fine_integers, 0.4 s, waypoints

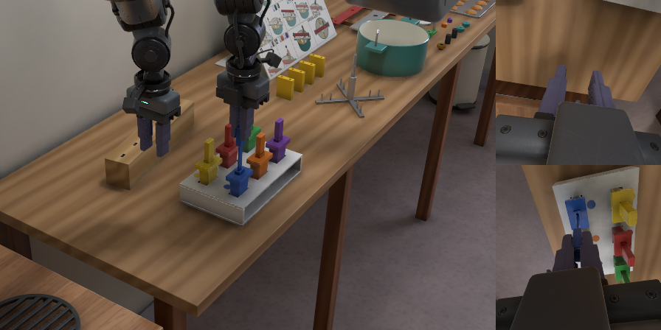R 262 149 195, 0 1 -100, 100 -6 0, 11. L 389 271 181, 0 0 -100, -100 5 0, 30. Base. Camera -379 1350 969, 39 -75 -53, -88 -48 4
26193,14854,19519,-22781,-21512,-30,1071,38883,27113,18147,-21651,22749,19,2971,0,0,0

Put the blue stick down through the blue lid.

26174,14886,18877,-22762,-21515,-36,0,38888,27104,18149,-21651,22749,17,2971,-4,-7,0
